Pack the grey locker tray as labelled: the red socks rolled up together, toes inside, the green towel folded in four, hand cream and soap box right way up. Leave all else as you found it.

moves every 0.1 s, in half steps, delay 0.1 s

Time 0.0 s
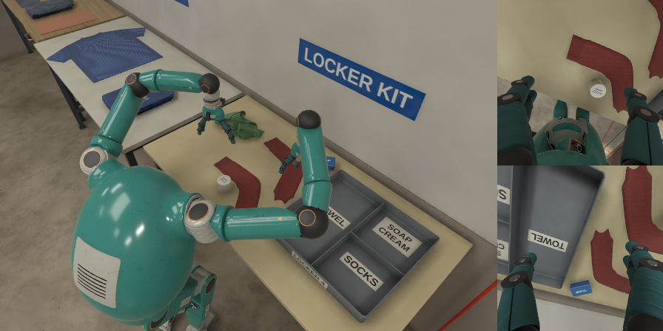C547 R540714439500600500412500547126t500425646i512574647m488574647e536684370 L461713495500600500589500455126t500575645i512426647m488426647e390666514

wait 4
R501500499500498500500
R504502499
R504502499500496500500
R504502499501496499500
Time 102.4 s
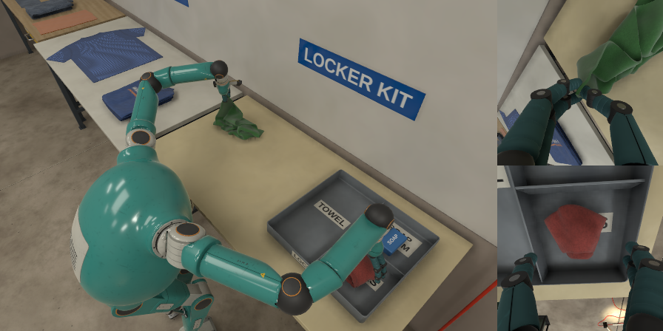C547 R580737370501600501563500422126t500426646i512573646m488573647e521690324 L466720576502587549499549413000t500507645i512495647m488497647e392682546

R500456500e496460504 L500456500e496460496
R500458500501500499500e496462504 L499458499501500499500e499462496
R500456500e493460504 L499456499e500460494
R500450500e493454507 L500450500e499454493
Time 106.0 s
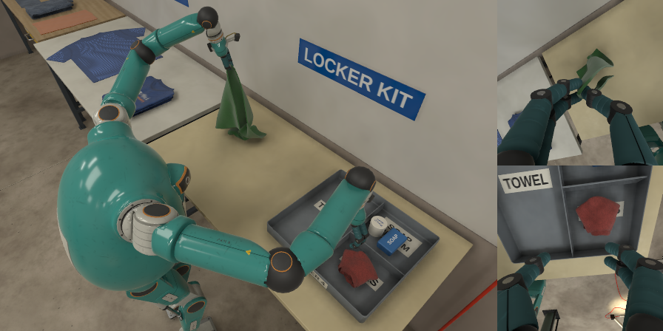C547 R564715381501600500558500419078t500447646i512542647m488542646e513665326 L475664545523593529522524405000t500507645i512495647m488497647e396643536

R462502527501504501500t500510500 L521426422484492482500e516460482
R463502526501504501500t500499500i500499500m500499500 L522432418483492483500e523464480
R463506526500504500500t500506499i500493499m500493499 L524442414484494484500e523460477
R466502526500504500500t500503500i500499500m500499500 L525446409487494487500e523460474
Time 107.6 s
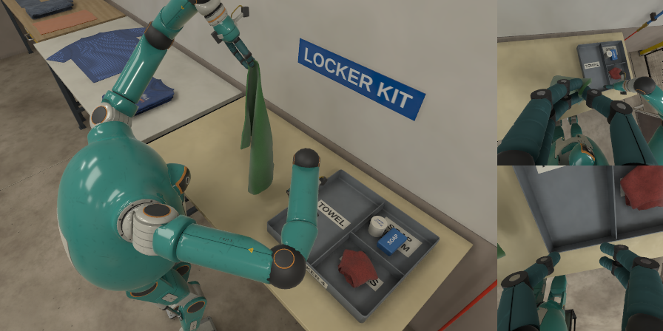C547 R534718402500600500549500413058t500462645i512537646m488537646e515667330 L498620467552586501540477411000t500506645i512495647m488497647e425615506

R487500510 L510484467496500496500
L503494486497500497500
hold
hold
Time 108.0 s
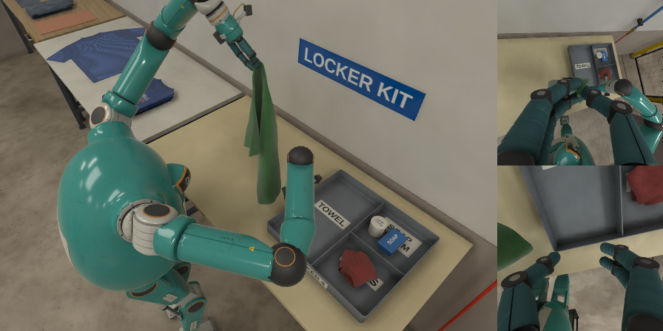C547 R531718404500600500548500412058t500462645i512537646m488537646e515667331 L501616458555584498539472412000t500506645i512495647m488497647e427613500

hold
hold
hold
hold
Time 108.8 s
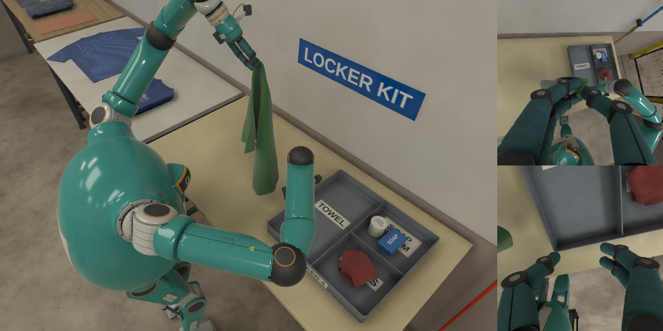C547 R531718404500600500548500412058t500462645i512537646m488537646e515667331 L501616458555584498539472412000t500506645i512495647m488497647e427613501

hold
hold
hold
hold
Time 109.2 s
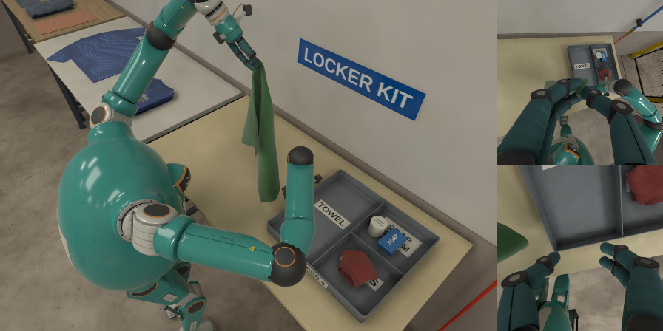C547 R531718404500600500548500412058t500462645i512537646m488537646e515667331 L501616458555584498539472412000t500506645i512495647m488497647e427613501

hold
hold
hold
hold
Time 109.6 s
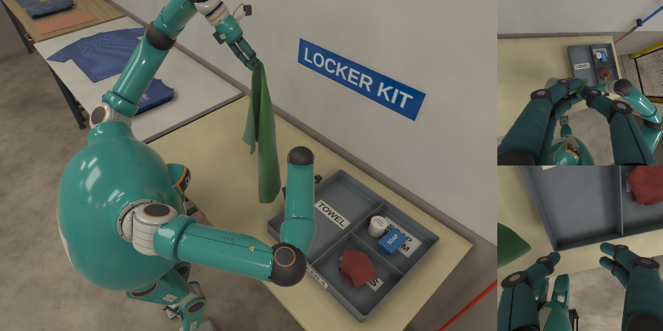C547 R531718404500600500548500412058t500462645i512537646m488537646e515667331 L501616458555584498539472412000t500506645i512495647m488497647e427613501

hold
hold
hold
hold
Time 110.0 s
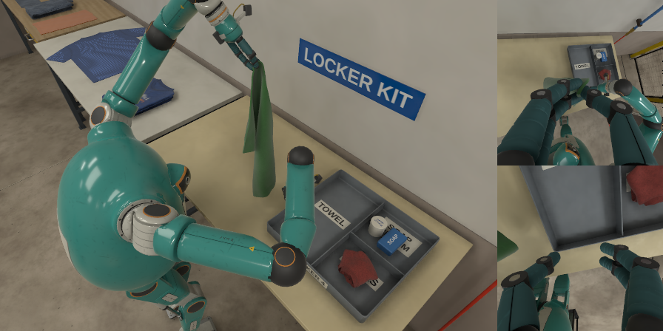C547 R531718404500600500548500412058t500462645i512537646m488537646e515667331 L501616458555584498539472412000t500506645i512495647m488497647e427613501

hold
hold
hold
hold
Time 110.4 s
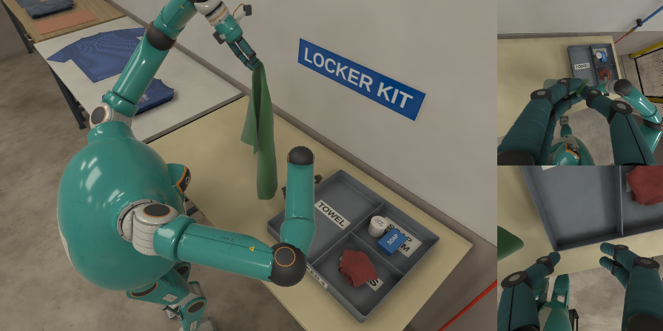C547 R531718404500600500548500412058t500462645i512537646m488537646e515667331 L501616458555584498539472412000t500506645i512495647m488497647e427613501

hold
hold
hold
hold
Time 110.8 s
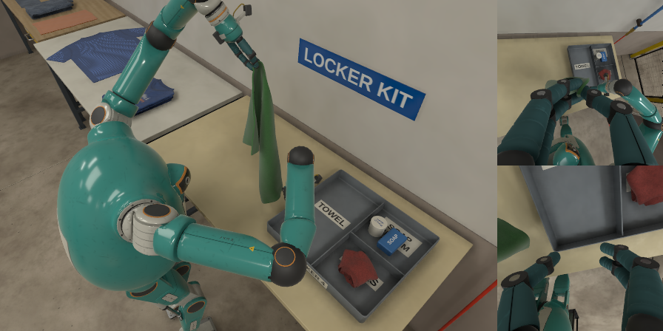C547 R531718404500600500548500412058t500462645i512537646m488537646e515667331 L501616458555584498539472412000t500506645i512495647m488497647e427613501

hold
hold
hold
hold
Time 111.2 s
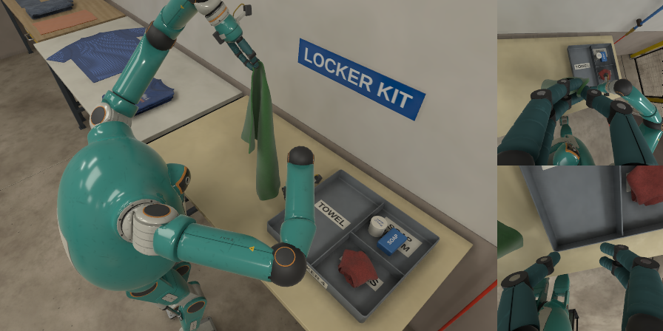C547 R531718404500600500548500412058t500462645i512537646m488537646e515667331 L501616458555584498539472412000t500506645i512495647m488497647e427613501

hold
hold
hold
hold
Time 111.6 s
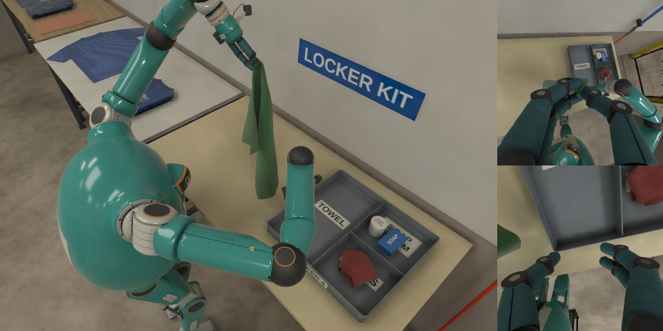C547 R531718404500600500548500412058t500462645i512537646m488537646e515667331 L501616458555584498539472412000t500506645i512495647m488497647e427613501

hold
hold
hold
hold
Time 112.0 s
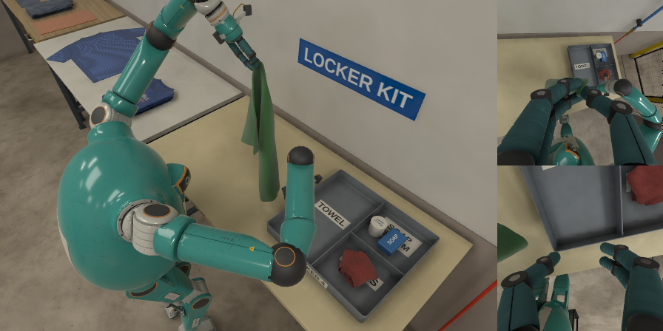C547 R531718404500600500548500412058t500462645i512537646m488537646e515667331 L501616458555584498539472412000t500506645i512495647m488497647e427613501

hold
B502502505
B508508519
B515516537
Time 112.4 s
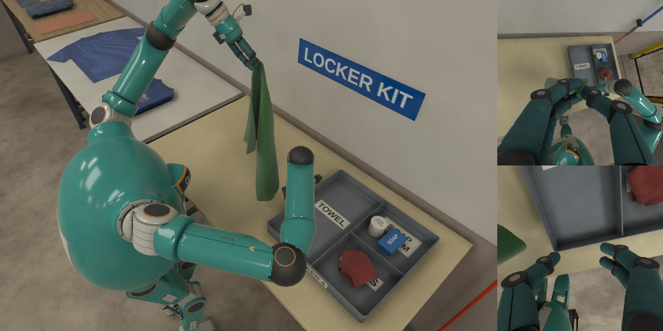C547 R531718404500600500548500412058t500462645i512537646m488537646e516667332 L501616459555584498540472413000t500506645i512495647m488497647e427613501

B521523551
B523525555
Li500522488 B520522548
B514515534
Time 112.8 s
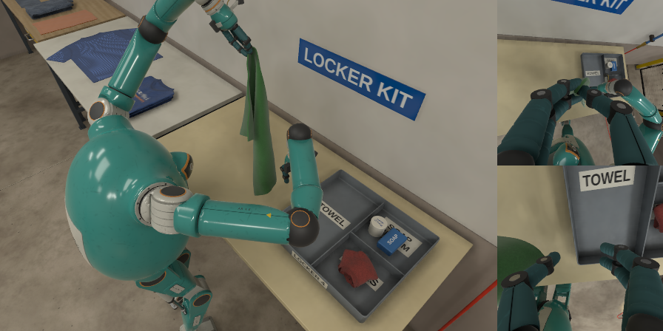C547 R533718434500600500560500420058t500462645i512537646m488537646e527667359 L495616484555584506551472419000t500506645i512495647m488497647e416613515

B506506515
hold
hold
hold
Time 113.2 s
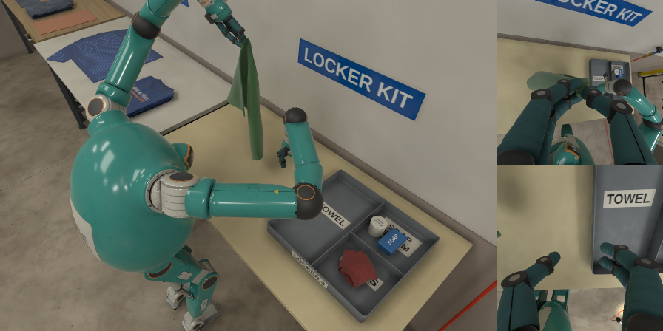C547 R532718447500600500565500424058t500462645i512537646m488537646e531667372 L491616494554583509556472422000t500506645i512495647m488497647e411613521

hold
Lm500522487
hold
hold
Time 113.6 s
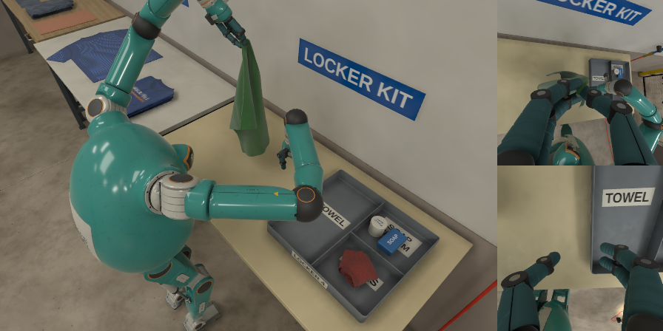C547 R532718446500600500564500424058t500462645i512537646m488537646e531667372 L491616494554584509556472422000t500506645i512495647m488498647e411613521

hold
hold
hold
hold
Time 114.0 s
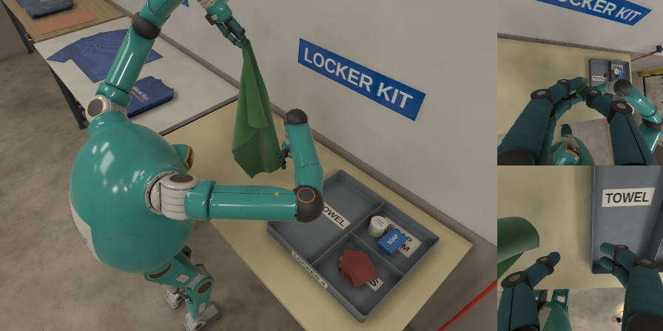C547 R532718446500600500564500424058t500462645i512537646m488537646e531667372 L491616494554584509556472422000t500506645i512495647m488498647e411613521

hold
L500500500
hold
hold
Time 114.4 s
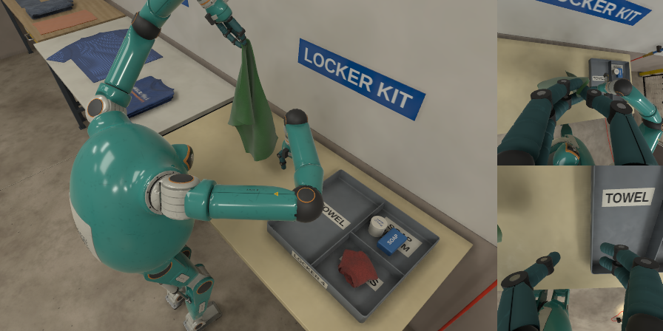C547 R532718446500600500564500424058t500462645i512537646m488537646e531667372 L491616494554584509556472422000t500506645i512495647m488497647e411613521

hold
hold
hold
hold
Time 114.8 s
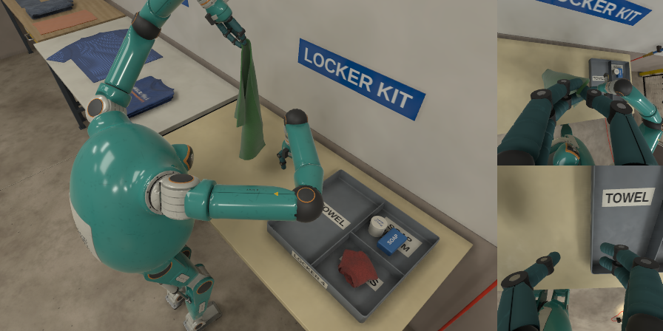C547 R532718446500600500564500424058t500462645i512537646m488537646e531667372 L491616494554584509556472422000t500506645i512495647m488497647e411613521

hold
hold
hold
hold
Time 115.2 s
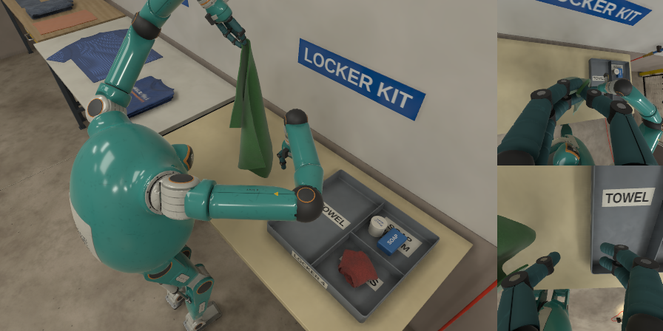C547 R532718446500600500564500424058t500462645i512537646m488537646e531667372 L491616494554584509556472422000t500506645i512495647m488497647e411613521

hold
hold
hold
hold
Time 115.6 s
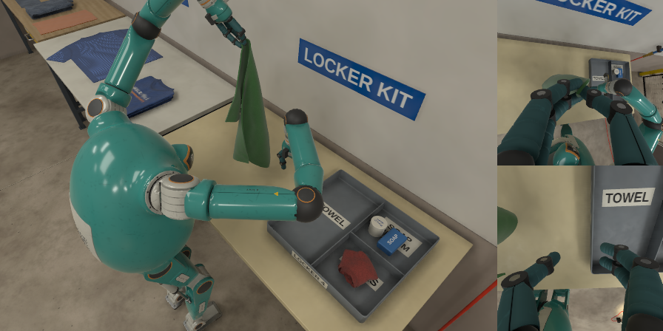C547 R532718446500600500564500424058t500462645i512537646m488537646e531667372 L491616494554584509556472422000t500506645i512495647m488497647e411613521

hold
hold
hold
hold
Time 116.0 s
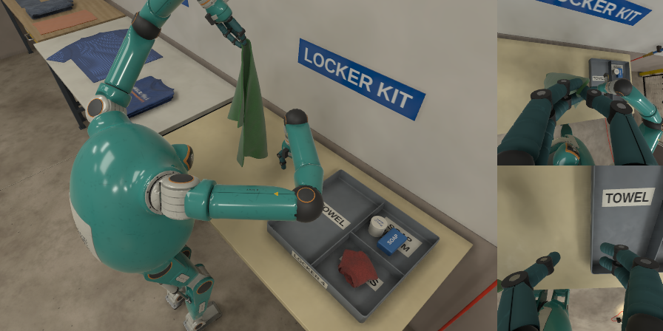C547 R532718446500600500564500424058t500462645i512537646m488537646e531667372 L491616494554584509556472422000t500506645i512495647m488497647e411613521

hold
hold
hold
hold
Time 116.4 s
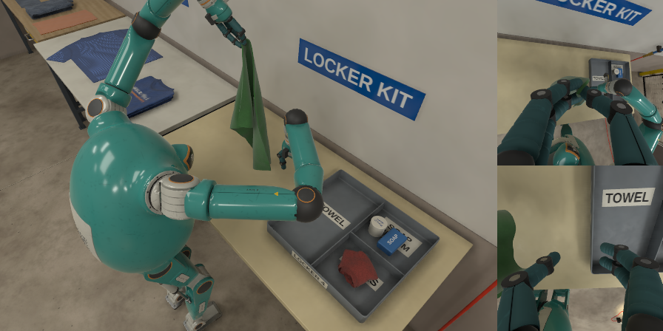C547 R532718446500600500564500424058t500462645i512537646m488537646e531667372 L491616494554584509556472422000t500506645i512495647m488498647e411613521

hold
hold
hold
hold
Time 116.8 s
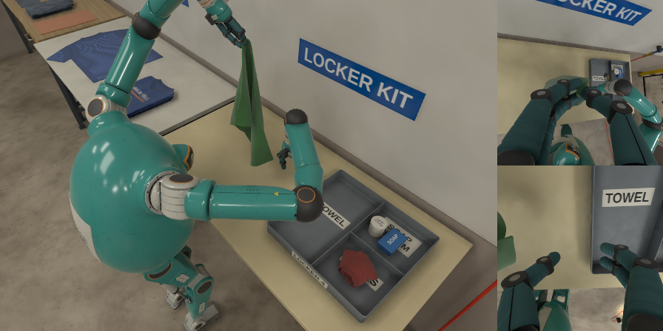C547 R532718446500600500564500424058t500462645i512537646m488537646e531667372 L491616494554584509556472422000t500506645i512495647m488498647e411613521

hold
hold
hold
hold
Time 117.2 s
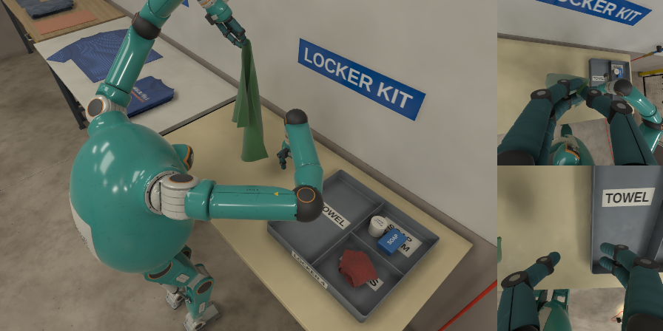C547 R532718446500600500564500424058t500462645i512537646m488537646e531667372 L491616494554584509556472422000t500506645i512495647m488497647e411613521

hold
hold
hold
hold
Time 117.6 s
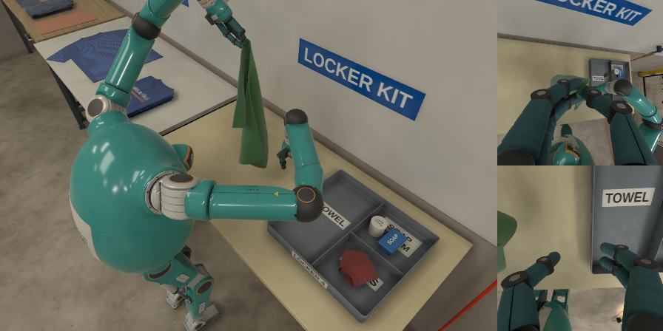C547 R532718446500600500564500424058t500462645i512537646m488537646e531667372 L491616494554584509556472422000t500506645i512495647m488497647e411613521

hold
hold
hold
hold
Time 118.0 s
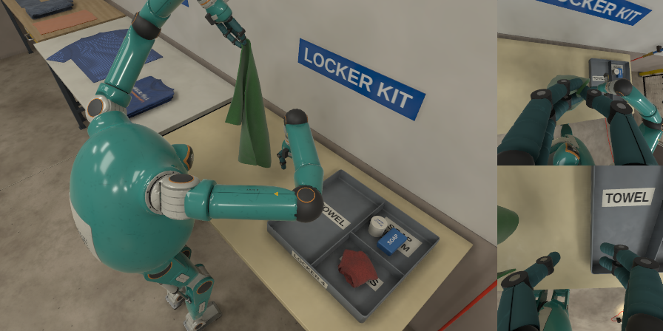C547 R532718446500600500564500424058t500462645i512537646m488537646e531667372 L491616494554584509556472422000t500506645i512495647m488497647e411613521

hold
hold
hold
R492512523 L486518517
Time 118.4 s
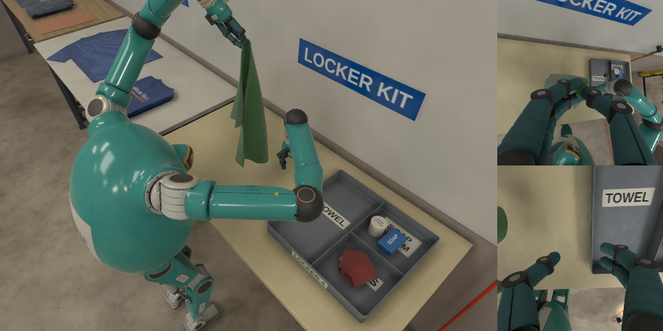C547 R532718446500600500564500424058t500462645i512537646m488537646e531667372 L491616494554584509556472422000t500506645i512495647m488497647e411613521

R482522547 L472540534
R472530565 L462554550
R470532572 L456556552
R468534572 L453558552499500501500
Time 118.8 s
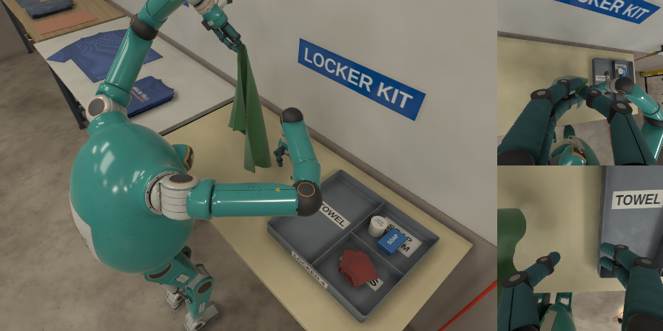C547 R528722455500600500564500424058t500462645i512537646m488537646e531671380 L486623500554583509556472422000t500506645i512495647m488498647e405618529

R466532568 L455558551
R463528562 L455556554494502503500
R461526559 L453554558493502504500
R461524557 L453552561494502506500
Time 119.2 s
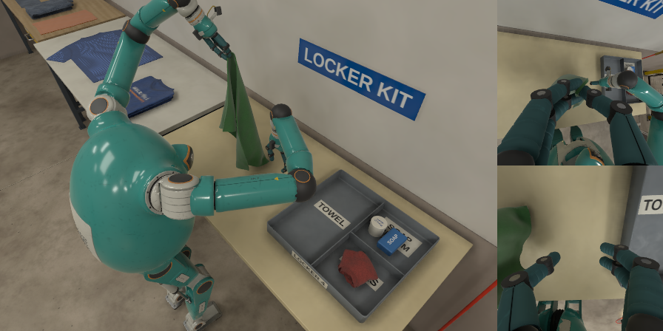C547 R521729469500600500565500424058t500462645i512537646m488537646e530676395 L476636511554584507556471422000t500506645i512495647m488497647e392627540

R458522554 L452550560493502507500
R456520552 L452550560492502506500
R456520552 L452550560492502506500
R455522551 L453550561493502507500e432530511
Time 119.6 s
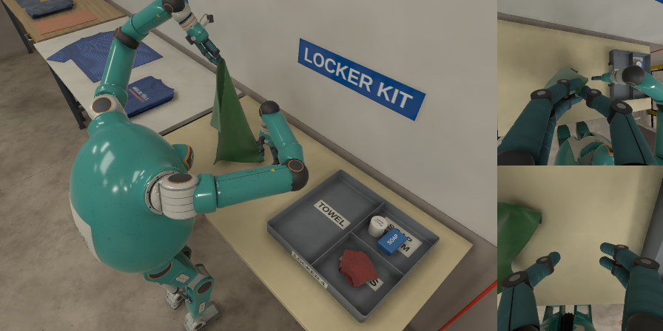C547 R512734481500600500565500424058t500462645i512537646m488537646e526679408 L466647524551586502556469423000t500506645i512495647m488497647e378636547

R456522552 L452548560492502509500e435524506
R458520551 L453550558490502507500e436522502
R458520548 L456548558492502506500
R468514538 L465536547496500504500
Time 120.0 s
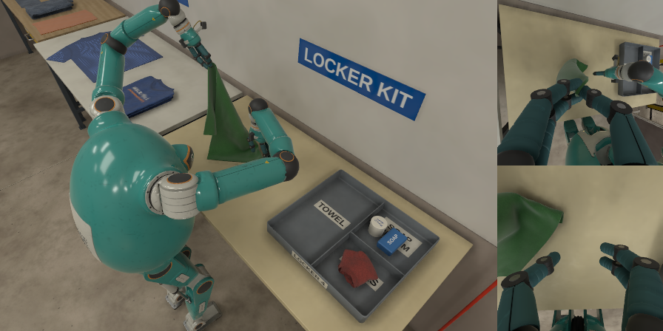C547 R502739492500600500565500424058t500462645i512537646m488537646e521682420 L455658536546589495556467424000t500506645i512495647m488498647e364642548

R479512527 L476526530497500503500
R490506513 L489512514
L496504504
hold
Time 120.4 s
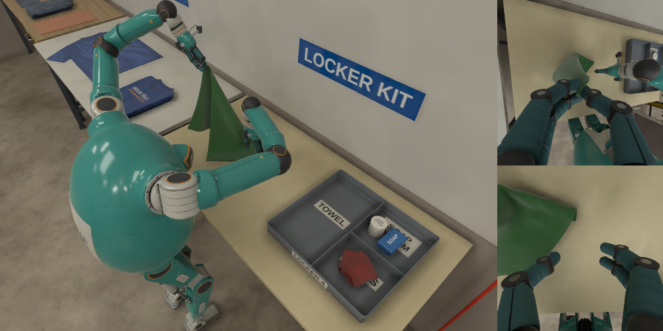C547 R497741499501600500565500424058t500462645i512537646m488537646e517683427 L449664544544589493556466425000t500506645i512495647m488497647e357645548

hold
hold
hold
hold
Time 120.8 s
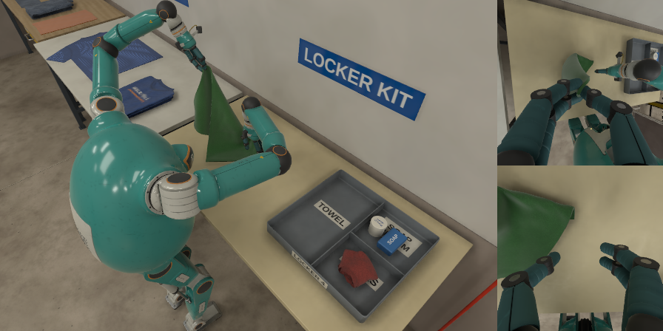C547 R497741499501600500565500424058t500462645i512537646m488537646e517683426 L449664544544589493556466425000t500506645i512495647m488498647e357645548

hold
hold
hold
hold
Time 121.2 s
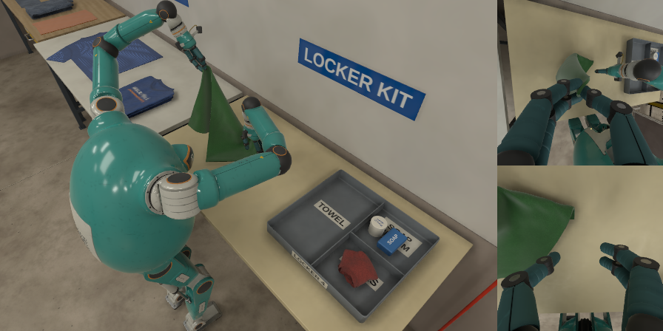C547 R497741499501600500565500424058t500462645i512537646m488537646e517683426 L449664544544589493556466425000t500506645i512495647m488498647e357645548

hold
hold
hold
hold
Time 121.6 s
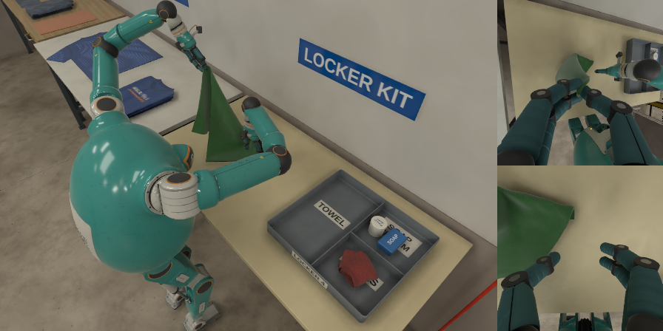C547 R497741499501600500565500424058t500462645i512537646m488537646e517683426 L449664544544589493556466425000t500506645i512495647m488498647e357645548

hold
hold
hold
hold
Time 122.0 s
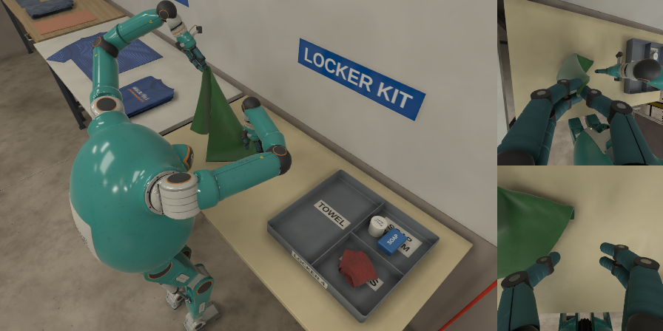C547 R497741499501600500565500424058t500462645i512537646m488537646e517683426 L449664544544589493556466425000t500506645i512495647m488498647e357645548

hold
hold
hold
hold
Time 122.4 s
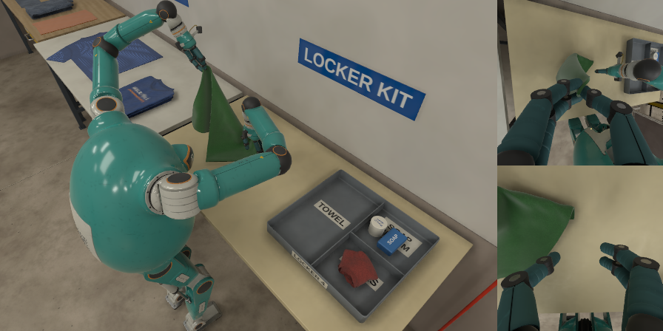C547 R497741499501600500565500424058t500462645i512537646m488537646e517683426 L449664544544589493556466425000t500506645i512495647m488498647e357645548

hold
hold
hold
hold
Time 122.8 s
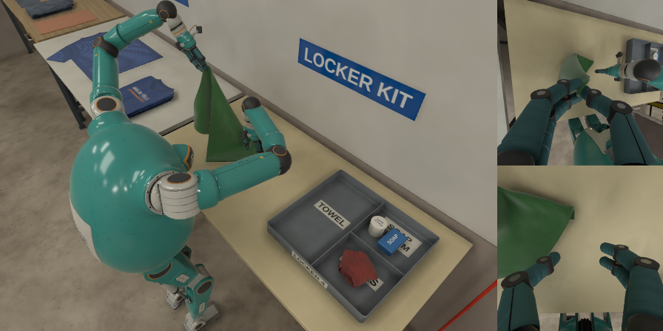C547 R497741499501600500565500424058t500462645i512537646m488537646e517683426 L449664544544589493556466425000t500506645i512495647m488498647e357645548

hold
hold
hold
hold
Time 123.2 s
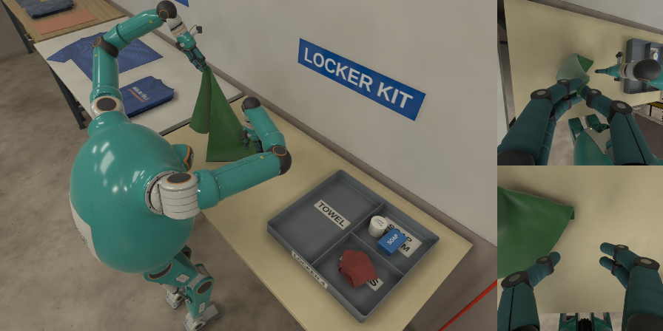C547 R497741499501600500565500424058t500462645i512537646m488537646e517683426 L449664544544589493556466425000t500506645i512495647m488498647e357645548

hold
hold
hold
hold
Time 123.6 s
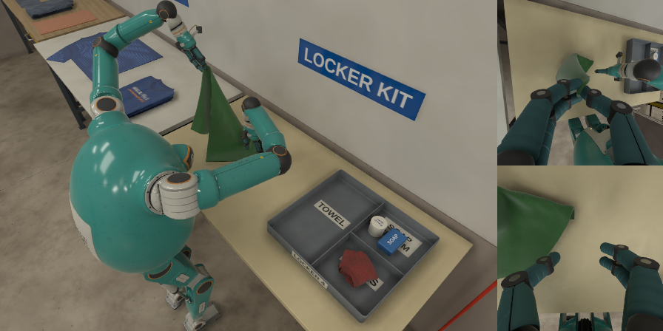C547 R497741499501600500565500424058t500462645i512537646m488537646e517683426 L449664544544589493556466425000t500506645i512495647m488498647e357645548

hold
hold
hold
hold
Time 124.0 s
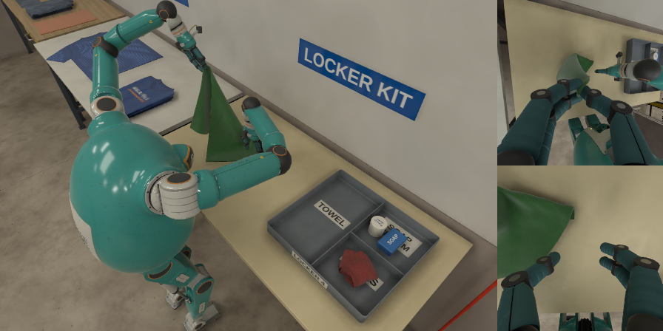C547 R497741499501600500565500424058t500462645i512537646m488537646e517683426 L449664544544589493556466425000t500506645i512495647m488498647e357645548

hold
hold
hold
hold
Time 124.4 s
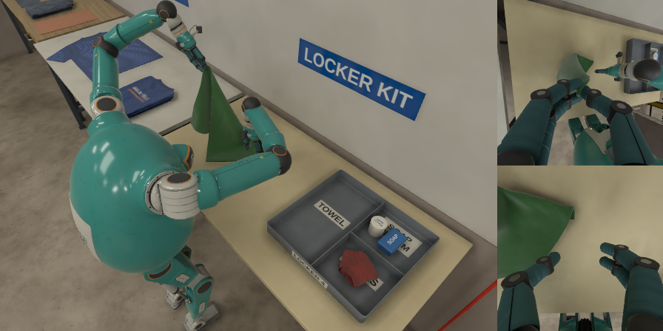C547 R497741499501600500565500424058t500462645i512537646m488537646e517683426 L449664544544589493556466425000t500506645i512495647m488498647e357645548

hold
hold
hold
hold
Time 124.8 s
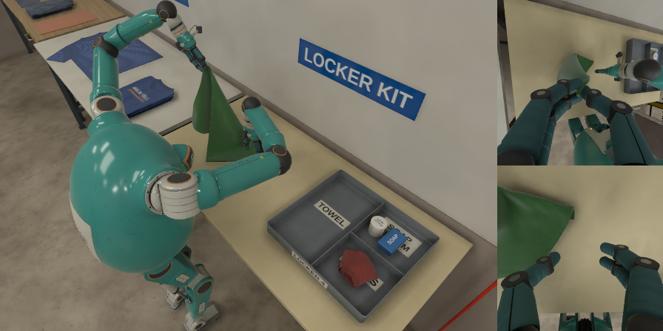C547 R497741499501600500565500424058t500462645i512537646m488537646e517683426 L449664544544589493556466425000t500506645i512495647m488498647e357645548

hold
hold
hold
hold
